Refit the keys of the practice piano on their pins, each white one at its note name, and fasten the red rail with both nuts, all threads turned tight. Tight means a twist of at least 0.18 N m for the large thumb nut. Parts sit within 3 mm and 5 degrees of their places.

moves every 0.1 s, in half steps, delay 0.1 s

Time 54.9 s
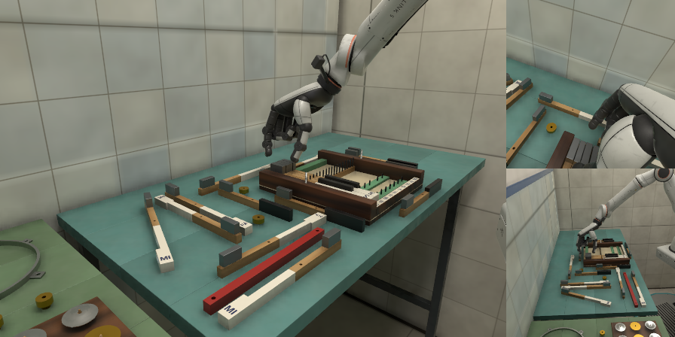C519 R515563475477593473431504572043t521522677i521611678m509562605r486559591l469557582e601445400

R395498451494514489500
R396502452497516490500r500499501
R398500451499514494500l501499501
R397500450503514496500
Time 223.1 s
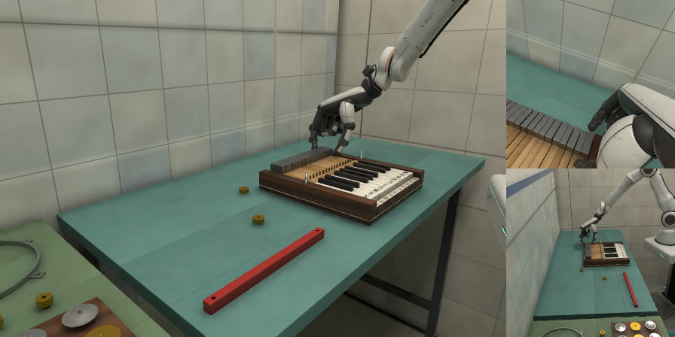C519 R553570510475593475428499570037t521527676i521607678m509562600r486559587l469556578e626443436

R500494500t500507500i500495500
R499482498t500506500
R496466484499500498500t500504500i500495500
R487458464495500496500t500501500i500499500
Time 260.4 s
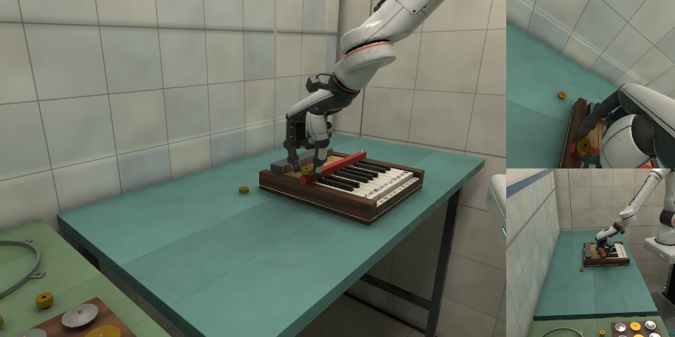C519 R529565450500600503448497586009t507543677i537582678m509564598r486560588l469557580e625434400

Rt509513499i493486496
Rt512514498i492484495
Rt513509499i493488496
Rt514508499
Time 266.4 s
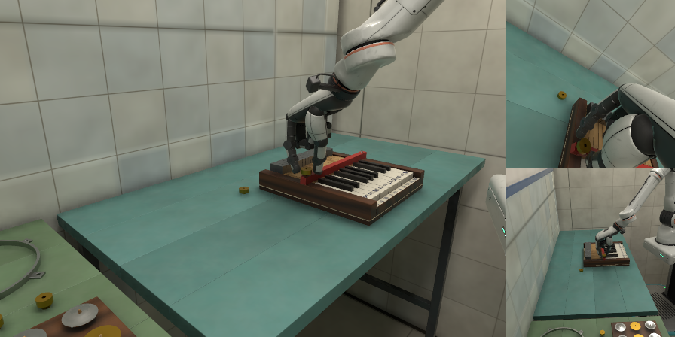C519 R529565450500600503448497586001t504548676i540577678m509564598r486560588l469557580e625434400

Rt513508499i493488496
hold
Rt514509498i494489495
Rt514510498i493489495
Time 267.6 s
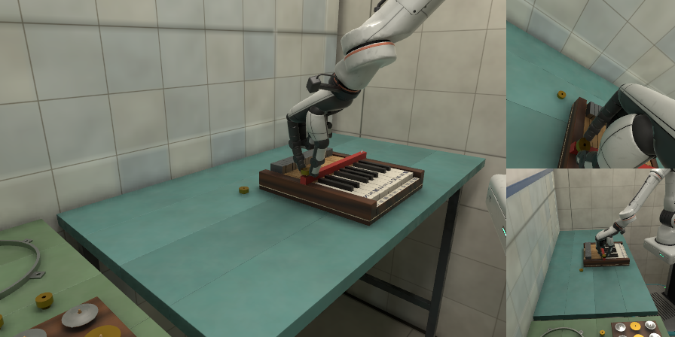C519 R530565450500600503448497586009t520542677i522582679m509564598r486560588l469557580e625434400

Rt496498499i505502499
R500502500t489502500i511499500
Rt484507500i514494500
Rt486509500i512492500
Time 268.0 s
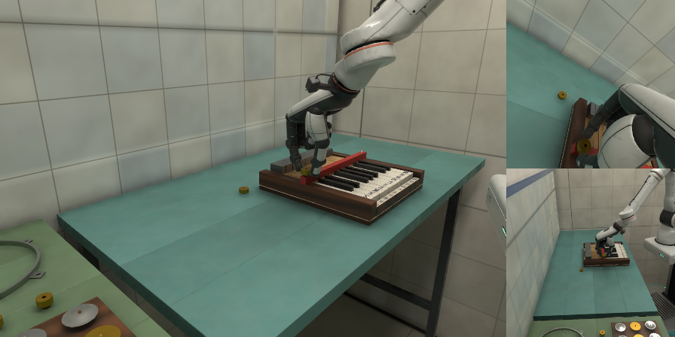C519 R529565450500600503448497586015t518538677i526585678m509564598r486560588l469557580e625434400

Rt495510499i504491499
Rt506512499i497488497
Rt512514498i492485495
Rt514509500i493487496
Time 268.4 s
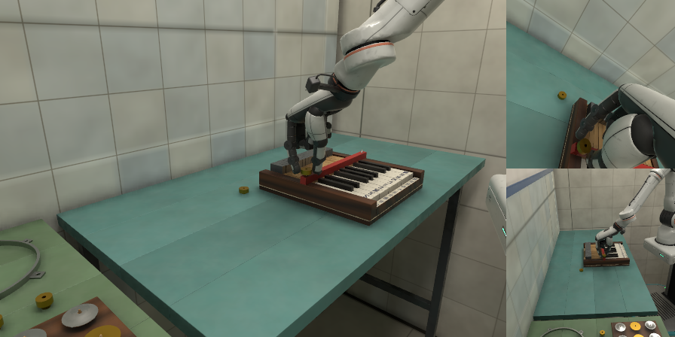C519 R529565450500600503448497586000t505550676i539576678m509564598r486560588l469557580e625434400

Rt514508499
Ri494488495
Rt514510497i493488494
Rt514511497i493487494
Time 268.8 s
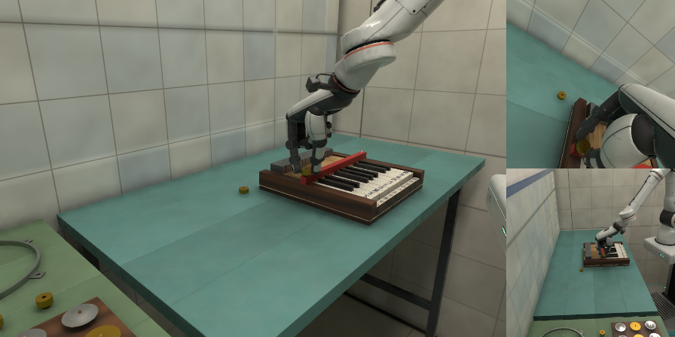C519 R529565450500600503448497586002t509548677i536577679m509564598r486560588l469557580e625434400

Rt514513496i493487494
Rt513514496i494486494
Rt512515495i495485494
Rt511516495i497484494
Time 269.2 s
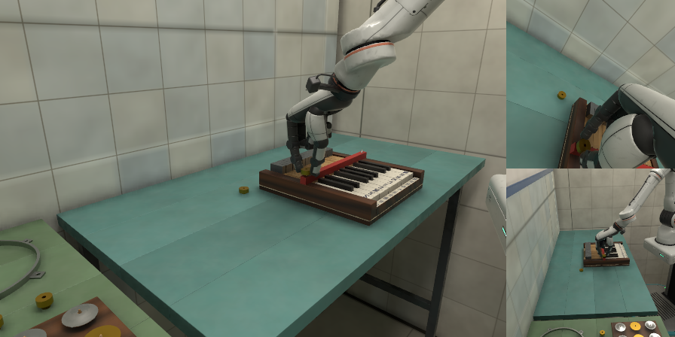C519 R529565450500600503448497586007t515544677i529581679m509564598r486560588l469557580e625434400

Rt504500499i497500499
Rt501498500i499503500
Rt500496500i500505500
Rt498497500i503503500
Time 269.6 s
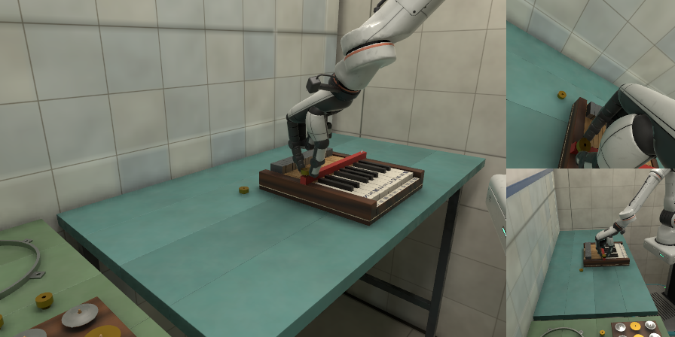C519 R530565450500600503448497586011t521541677i522583679m509564599r486560588l469557580e625434400

Rt492500500i509500500
Rt486505500i514496500
Rt485509500i514492500
Rt491509499i508492499
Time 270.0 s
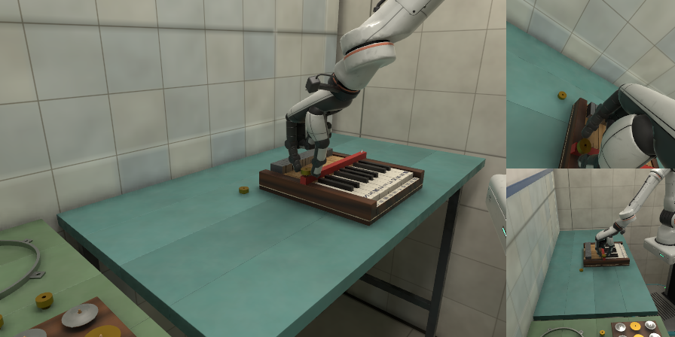C519 R529565450500600503448497586015t515539677i529585679m509564598r486560588l469557580e625434400

Rt501511499i499489498
Rt509513499i493486496
Rt512514498i492485495
Rt513508499i493489496
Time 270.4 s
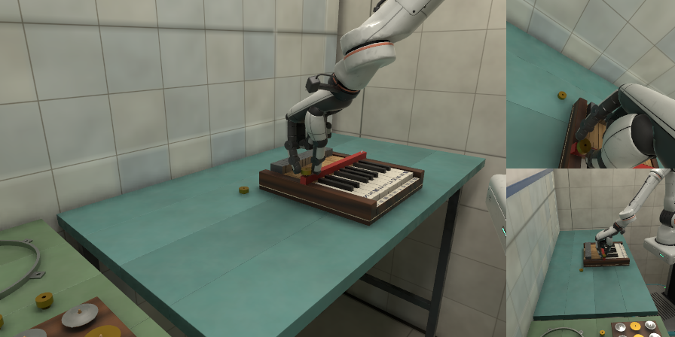C519 R529565450500600503448497586000t505550676i539575678m509564598r486560588l469557580e625434400

Rt514508499
Rt514509498i494489495
Rt514511497i494488494
Rt515512496i494488494
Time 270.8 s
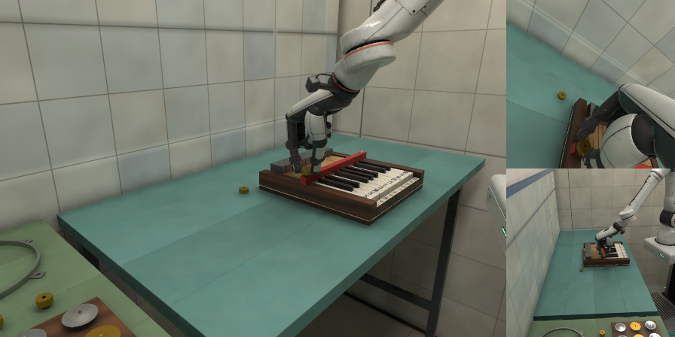C519 R529565450500600503448497586002t508548677i535577679m509564598r486560588l469557580e625434400

Rt515513496i494487494
Rt514515496i495486494
Rt513516495i496485494
Rt511517495
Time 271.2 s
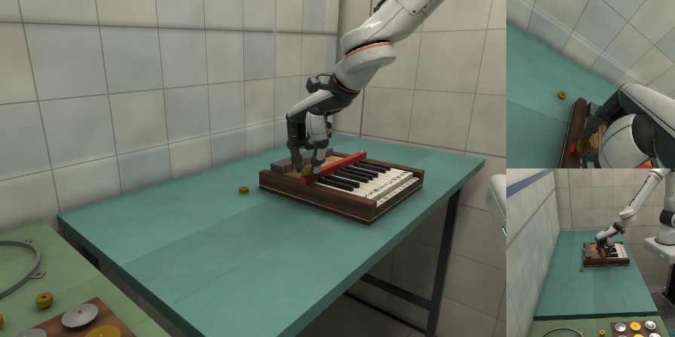C519 R529565450500600503448497586008t515543677i527581679m509564598r486560588l469557580e625434400

Rt504499500i498501500
Rt501496500i499505500
Rt500496500i501504500
Rt494498500i506502500
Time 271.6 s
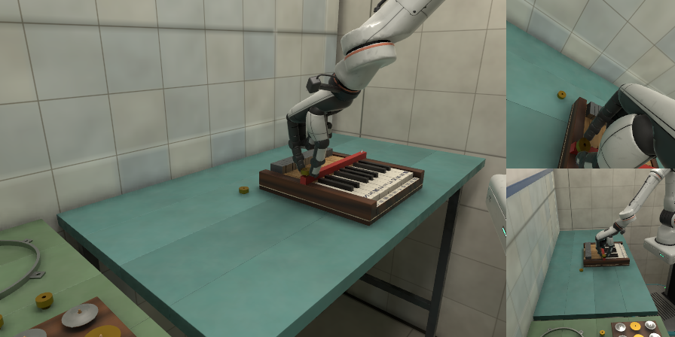C519 R530565450500600503448497586012t520540677i522584679m509564599r486560588l469557580e625434400

Rt488503500i512498500
Rt485508500i515493500
Rt489510499i511491499
Rt497510499i503491498
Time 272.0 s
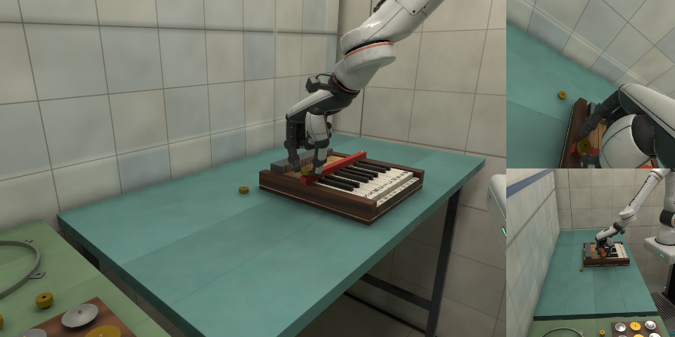C519 R529565450500600503448497586011t509541677i535583679m509564598r486560588l469557580e625434400

Rt506512499i495488497
Rt512514499i492485496
Rt514509499i493488496
hold
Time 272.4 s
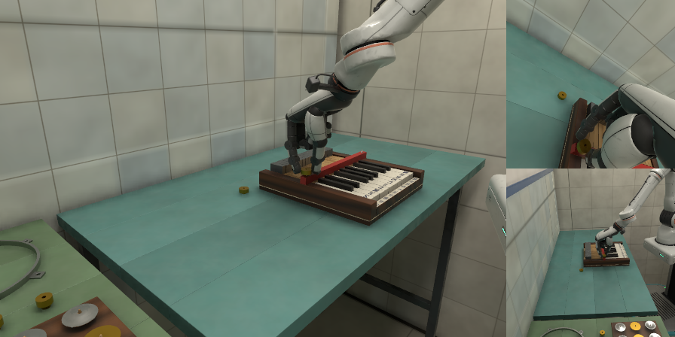C519 R529565450500600503448497586000t505550677i538576679m509564598r486560588l469557580e625434400

Rt514509499i494488495
Rt514511497i494488494
Rt514512497i493487494
Rt514513496i493486494
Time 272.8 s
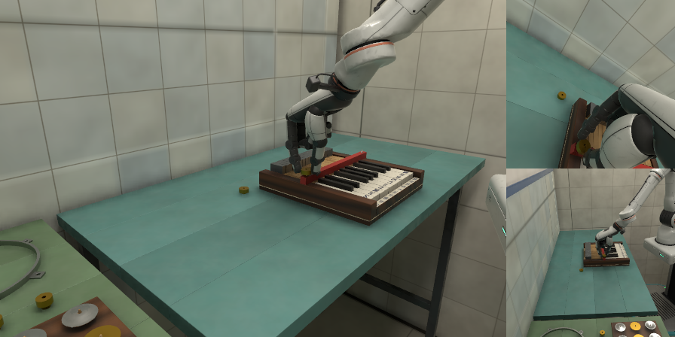C519 R529565450500600503448497586004t510546677i534579679m509564598r486560588l469557580e625434400

Rt513514495i494485494
Rt512516495i496485494
Ri498484494
Rt502500499i497501499
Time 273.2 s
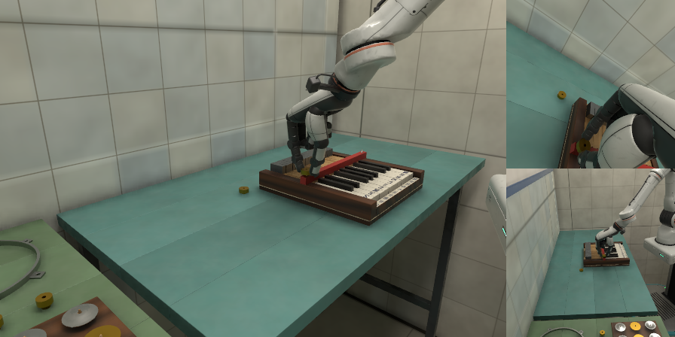C519 R529565450500600503448497586009t519543677i525581679m509564598r486560588l469557580e625434400

Rt501497500i499504500
Rt500496500i500505500
Rt497498500i504503500
Rt490501500i509499500
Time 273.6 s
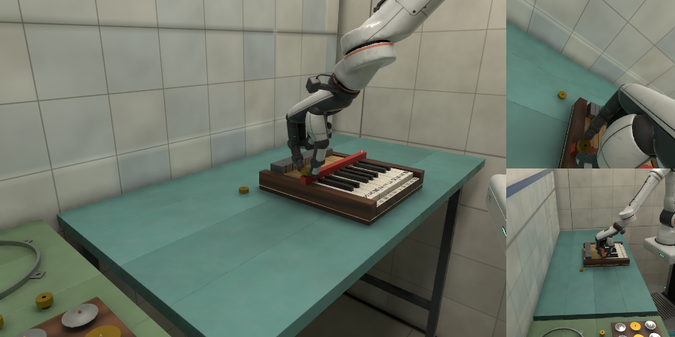C519 R529565450500600503448497586014t520540677i523585679m509564599r486560588l469557580e625434400

Rt485505500i514494500
Rt486508500i514492500
Rt494509499i507492499
Rt503512499i498489498
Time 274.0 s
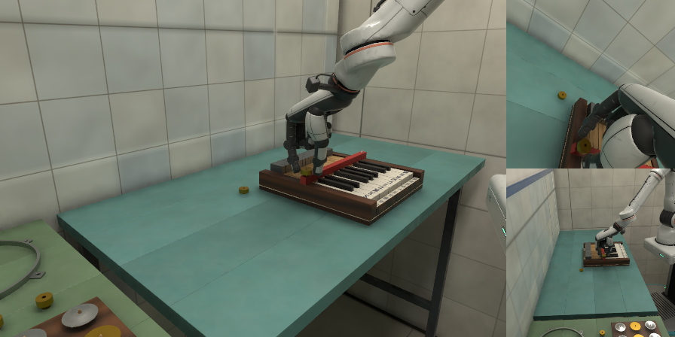C519 R529565450500600503448497586008t506543677i538581679m509564598r486560588l469557580e625434400

Rt510514498i492485495
Rt512514498i492485495
Rt513508499i494489496
Rt513508499i494489496
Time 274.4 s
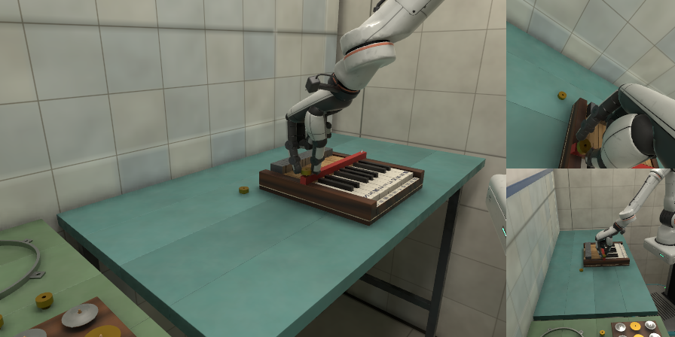C519 R529565450500600503448497586000t506550677i537575678m509564598r486560588l469557580e625434400

Rt514509498i494489495
Rt514511497i493488494
Rt515512497
Rt515513496i494487494
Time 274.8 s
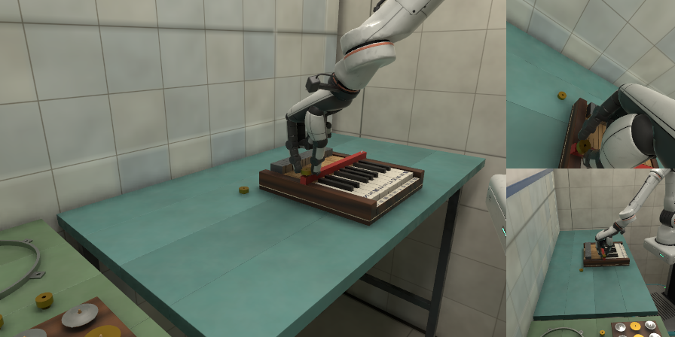C519 R529565450500600503448497586004t510546677i533578679m509564598r486560588l469557580e625434400

Rt514515495i495486494
Rt513516495i496485494
Rt511517495
Rt503498500i499502500
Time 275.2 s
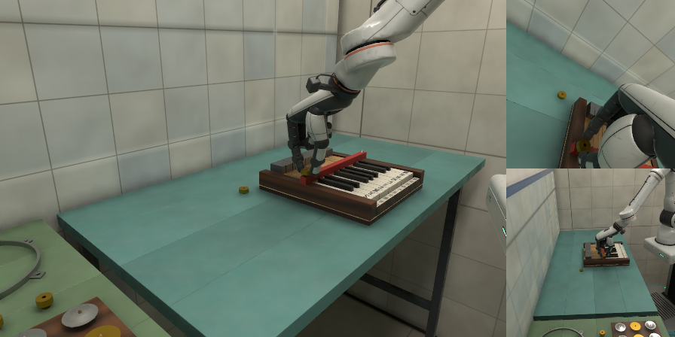C519 R530565450500600503448497586009t517543677i525582679m509564598r486560588l469557580e625434400

Rt501496500i500505500
Rt498496500i502504500
Rt493499500i507501500
Rt487504500i513497500
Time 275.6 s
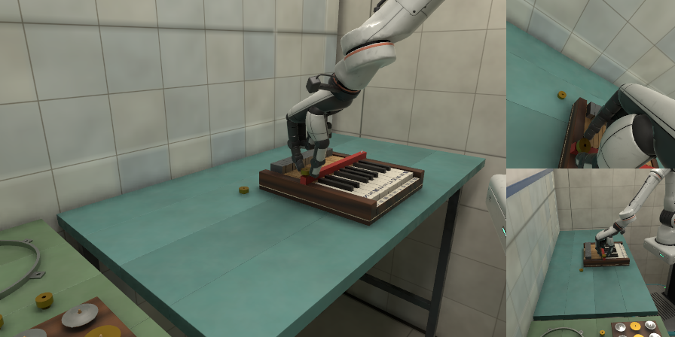C519 R529565450500600503448497586014t521539677i523585679m509564598r486560588l469557580e625434400

Rt485508500i515493500
Rt490509499i510492499
Rt499510499i501490498
Rt508513499i494487497
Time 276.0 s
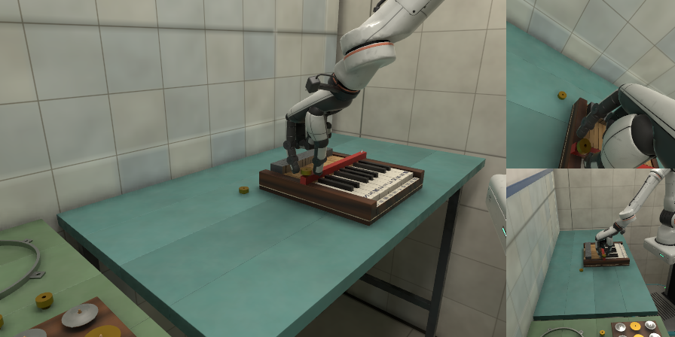C519 R529565450500600503448497586005t504545677i540580679m509564598r486560588l469557580e625434400

Rt512514498i492484495
Rt513509500i493488496
Rt514509499
Ri493488495
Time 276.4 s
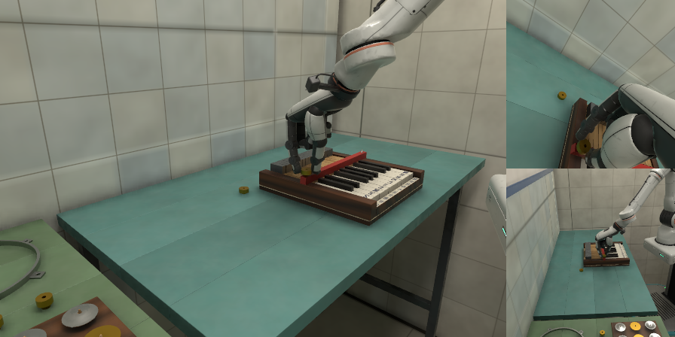C519 R529565450500600503448497586000t506549677i537576679m509564598r486560588l469557580e625434400

Rt514511497i493488494
Rt514512496i493487494
Rt514513496i494486494
Rt513515495i495485494
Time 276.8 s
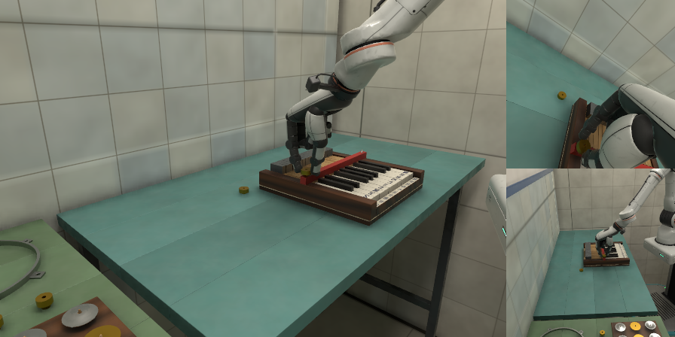C519 R529565450500600503448497586006t513545677i532580679m509564598r486560588l469557580e625434400

Ri496485494
Rt510517495
Rt502499499i497501499
Rt501496499i499504499
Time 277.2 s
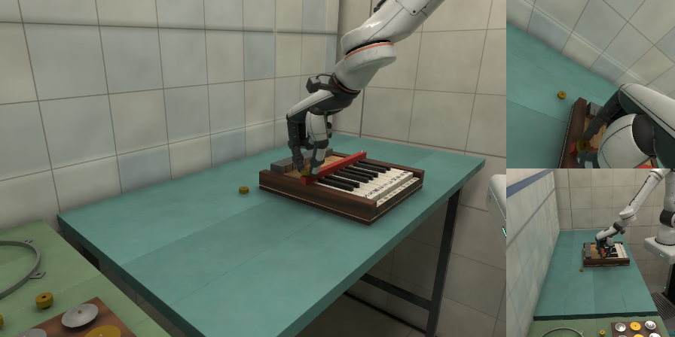C519 R530565450500600503448497586009t520542677i524582679m509564598r486560588l469557580e625434400

Rt500496500i500505500
R500502500t496498500i505502500
Rt489502500i511499500
Rt484507500i514494500
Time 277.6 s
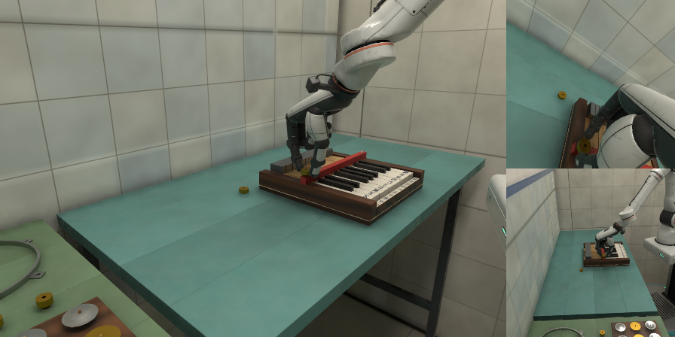C519 R529565450500600503448497586015t521539677i523586678m509564598r486560588l469557580e625434400

Rt486509500i512492500
Rt495510500i504491499
Rt506512499i497488497
Rt512514498i492485495
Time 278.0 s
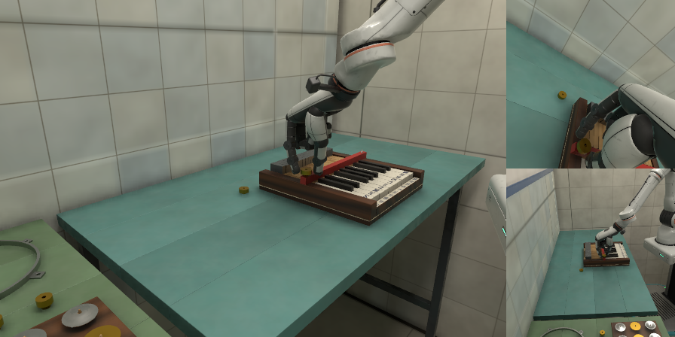C519 R529565450500600503448497586003t503547677i540578678m509564598r486560588l469557580e625434400

Rt514508499i493488496
hold
Rt513508499i494489496
Rt513510498i494488495
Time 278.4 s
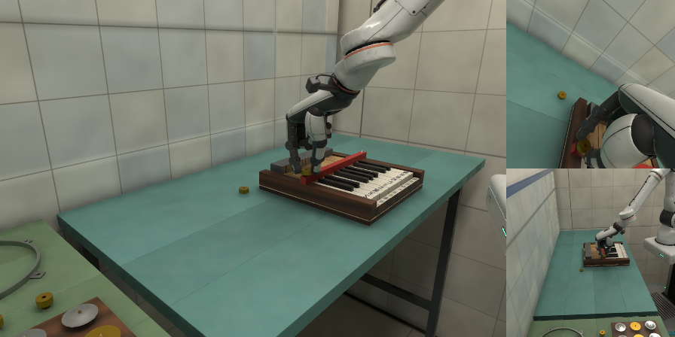C519 R529565450500600503448497586000t508549677i536576679m509564598r486560588l469557580e625434400

Rt514511497i493488494
Rt515512496i494487494
Rt515514496i494486494
Rt514515495i495485494
